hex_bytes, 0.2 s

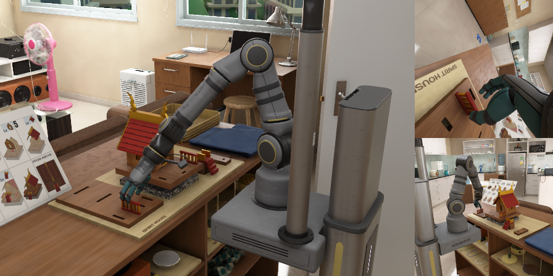R -210 645 1234, -36 91 22, -52 0 -85, 38, tips 13 14 104, 20 65 106, 5 64 105. Base. Camera 728, 0 36 93, 100 0 0

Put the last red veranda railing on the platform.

82A80B86880080080094D7FE8328018017D680180D7D9801800800800
